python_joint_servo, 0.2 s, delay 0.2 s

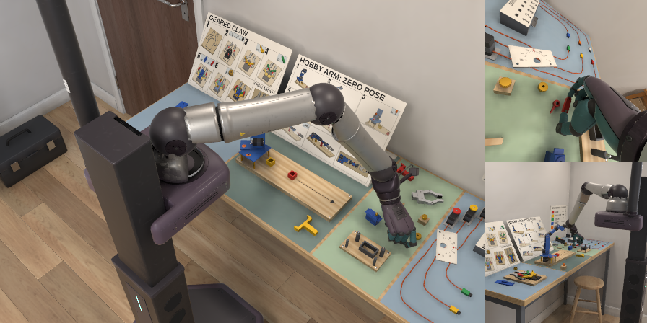R joints 39 85 5 59 114 -45 -55, 483 -438 19, 0 0 -100, -36 -93 0, 22, tips 16 21 106, 17 73 108, 6 44 67, -10 41 60, -21 40 54. Torso joints 863. Base. Camera -443 -708 1248, 50 49 -72, 68 -74 -3
arm.servo_j([0.680, 1.481, 0.094, 1.035, 1.990, -0.788, -0.962])
arm.gripper.move(0.022)
arm.move_thumb(0.016, 0.021, 0.106)
arm.move_index(0.017, 0.073, 0.108)
arm.move_middle(0.006, 0.044, 0.067)
arm.move_ring(-0.010, 0.041, 0.060)
arm.move_little(-0.021, 0.040, 0.054)
torso.move(0.863)
base.move(0.000, 0.000, 0.000)

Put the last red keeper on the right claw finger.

arm.servo_j([0.683, 1.462, 0.099, 1.051, 1.991, -0.793, -0.968])
arm.gripper.move(0.018)
arm.move_thumb(0.017, 0.023, 0.106)
arm.move_index(0.017, 0.070, 0.107)
arm.move_little(-0.021, 0.040, 0.055)
